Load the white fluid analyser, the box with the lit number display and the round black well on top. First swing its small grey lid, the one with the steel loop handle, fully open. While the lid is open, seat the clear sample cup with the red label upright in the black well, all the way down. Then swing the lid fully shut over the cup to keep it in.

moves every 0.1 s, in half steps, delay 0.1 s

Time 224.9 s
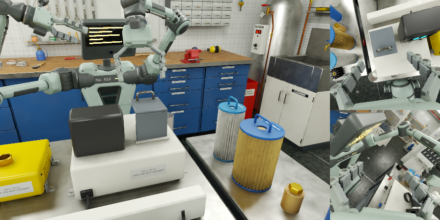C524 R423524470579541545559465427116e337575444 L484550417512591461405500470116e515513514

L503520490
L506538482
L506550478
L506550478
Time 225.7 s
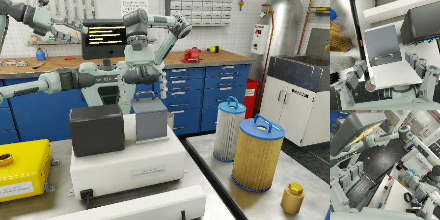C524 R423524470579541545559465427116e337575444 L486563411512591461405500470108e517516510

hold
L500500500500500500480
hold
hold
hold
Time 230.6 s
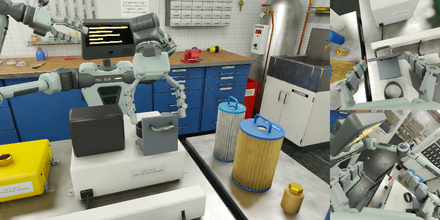C524 R423524470579541545559465427116e337575444 L498560374516585450405500469108e500533485

L498476540503506499500
L502498552504512500500
L508514567507518500500
L513524581509524501500
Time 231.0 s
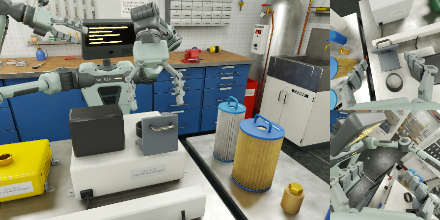C524 R423524470579541545559465427116e337575444 L497556382514585450403501475100e508527493

L513528590511528502500
L512530595512530500500e579498571
L513530598512530500500e570502571
L513530598512530500500
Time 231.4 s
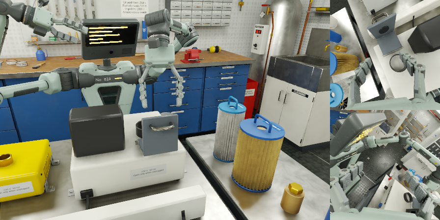C524 R423524470579541545559465427116e337575444 L500561401505588453400503495084e526524508

L514530596512530500500
L514530596512528500500
L514528596513528501500e550524561
L514528596513530501500e546526561
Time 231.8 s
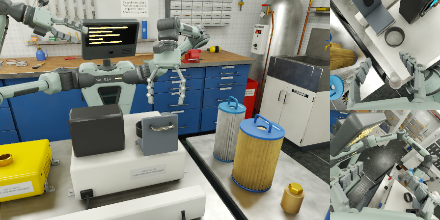C524 R423524470579541545559465427116e337575444 L502568423496591458401503517084e541529524

L512530595513530498500
L511528589510528499500e544546544
L510526579512524500500e551578520
L506532561509520501500e546594496
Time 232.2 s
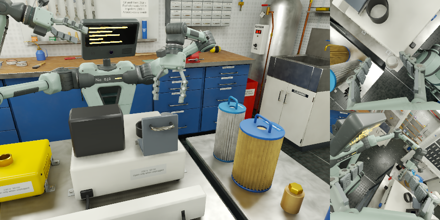C524 R423524470579541545559465427116e337575444 L505573443489593466407502538084e551536537

L506540542507516500500e535588488
L501540522e520560489
L500536504504504500500e508528493
L498524496
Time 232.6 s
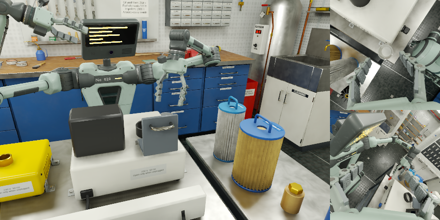C524 R423524470579541544559465427116e337575444 L506581453485595472412501548084e559554536

L499510497
hold
hold
L498518496500496500500
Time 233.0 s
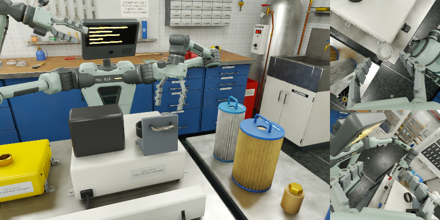C524 R423524470579541545559465427116e337575444 L505584453485595473413500549084e560555536

L495538493500492500500
L494552487500492500500
L493556484
L494548487500498500500
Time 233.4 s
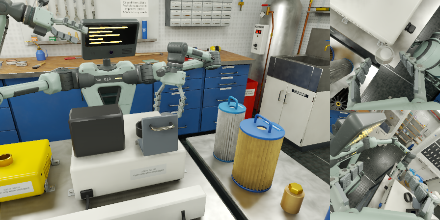C524 R423524470579541545559465427116e337575444 L504593451487595472411500545084e560557535

L495532493
L498514496
hold
L500500500
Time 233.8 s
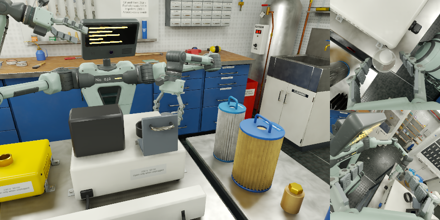C524 R423524470579541545559465427116e337575444 L504599449487595472410500544084e560560533

L500500500500500500469
hold
hold
hold
hold
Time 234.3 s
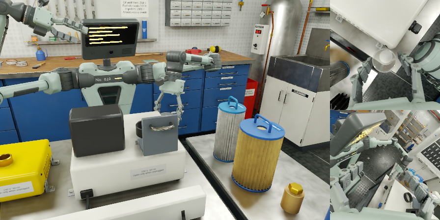C524 R423524470579541545559465427116e337575444 L504599449487595472410500544069e560560533

hold
L500496500
L503482502
L506462501500498500496e497482505
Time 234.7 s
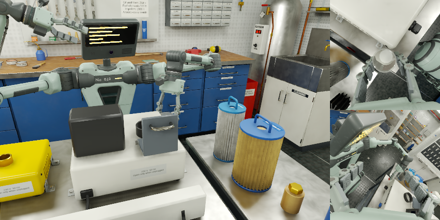C524 R423524470579541545559465427116e337575444 L504598449487595473410500544055e560560533

L509442501500494500500e493474500
L510428499500488500500e490470497
L509428496500486500500e488468493
L507438495500486500500
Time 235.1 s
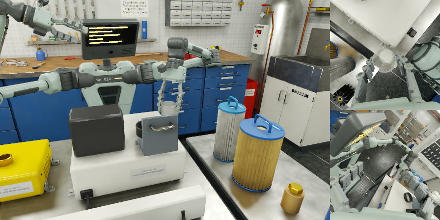C524 R423524470579541545559465427116e337575444 L506585449488595472408500539055e559555533

L506454497500488500500
L504470498500492500500
L501484498500496500500
hold
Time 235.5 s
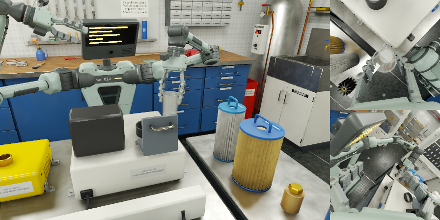C524 R423524470579541545559465427116e337575444 L507576449490595471405500532055e557550532

hold
hold
L505488491500494500500
L509474477500488500500
L507458460500486500500
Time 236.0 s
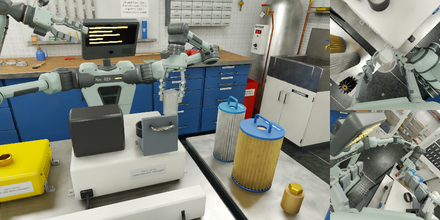C524 R423524470579541545559465427116e337575444 L508574447491595471404500528055e556549531

L502450444498482499500
L490452430498482499500e456458444
L477462420498486499500e446458437
L464472415498490499500
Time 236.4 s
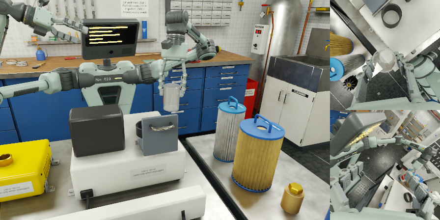C524 R423524470579541544559465427116e337575444 L507563434494595470401499516055e549542521

L455484414
L450492415
L447494416
L452496424
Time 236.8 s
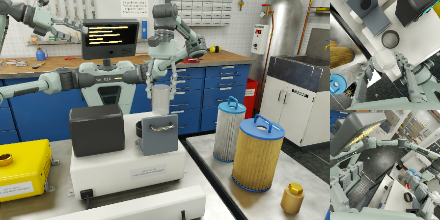C524 R423524470579541544559465427116e337575444 L497560416495595471401499513055e535537505

L457498434
L470506455
L483514477
L496510491
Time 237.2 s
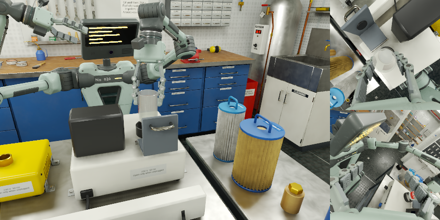C524 R423524470579541544559465427116e337575444 L489560403496595470401500513055e522536494

L499502497
hold
hold
L501514503
L502526504
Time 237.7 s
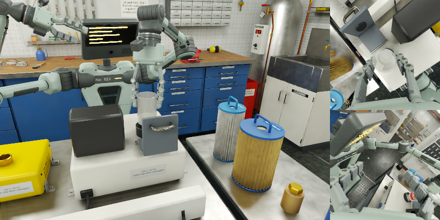C524 R423524470579541545559465427116e337575444 L489561403496595469401500513055e522536493

L502532504
L502534501
L500530500
L500522500
